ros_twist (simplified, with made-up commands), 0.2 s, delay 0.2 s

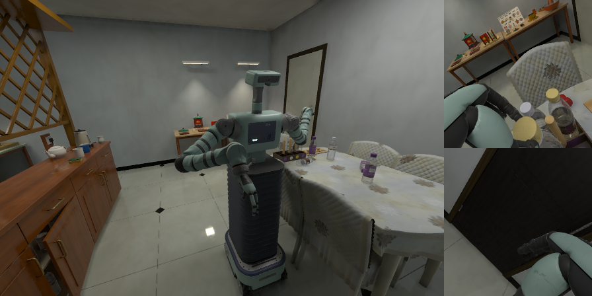R 466 -275 279, -1 0 -100, 100 0 -1, 81, tips 13 -10 103, 18 89 104, 3 90 105. L -327 663 332, -4 28 -96, 98 17 1, 16, tips 13 -19 104, 13 -57 105, 6 -38 53. Base. Camera 932 -512 675, -91 27 -31, 30 95 -4

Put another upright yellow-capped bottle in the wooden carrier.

right_twist: {linear: {x: 0.000, y: 0.000, z: 0.000}, angular: {x: 0.00, y: 0.00, z: 0.00}}
right_gripper: {position: 0.081}
right_thumb: {thumb_x: 0.000, thumb_y: 0.000, thumb_z: 0.000}
right_index: {index_x: 0.000, index_y: 0.000, index_z: 0.000}
right_middle: {middle_x: 0.000, middle_y: 0.000, middle_z: 0.000}
left_twist: {linear: {x: -0.023, y: -0.003, z: -0.050}, angular: {x: 0.00, y: 0.00, z: 0.00}}
left_gripper: {position: 0.000}
left_thumb: {thumb_x: 0.000, thumb_y: 0.000, thumb_z: 0.000}
left_index: {index_x: 0.000, index_y: 0.000, index_z: 0.000}
left_middle: {middle_x: 0.000, middle_y: 0.000, middle_z: 0.000}
cmd_vel: {linear: {x: 0.000, y: 0.000}, angular: {z: 0.00}}
